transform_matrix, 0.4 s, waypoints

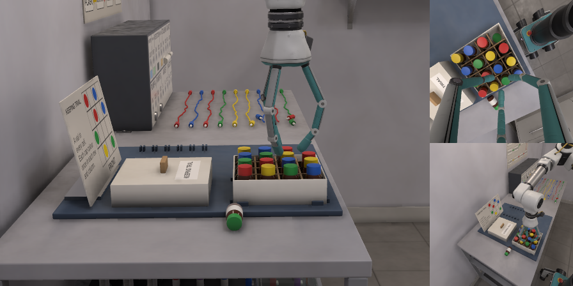R 408 43 111, -1 0 -100, -54 84 0, 38, tips 0 -25 199, 22 13 200, -22 13 199. Base. Camera 422 1151 403, 10 -96 -25, -100 -9 -2
matrix: -0.841 -0.542 -0.006 0.408 -0.542 0.841 -0.003 0.043 0.007 0.001 -1.000 0.111; gripper: 0.038; thumb: 0.000 -0.025 0.199; index: 0.022 0.013 0.200; middle: -0.022 0.013 0.199
base: 0.000 0.000 0.000

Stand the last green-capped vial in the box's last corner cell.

matrix: -0.499 -0.866 -0.003 0.480 -0.866 0.499 0.002 0.161 0.000 0.004 -1.000 0.090; index: 0.022 0.012 0.200; middle: -0.021 0.012 0.199
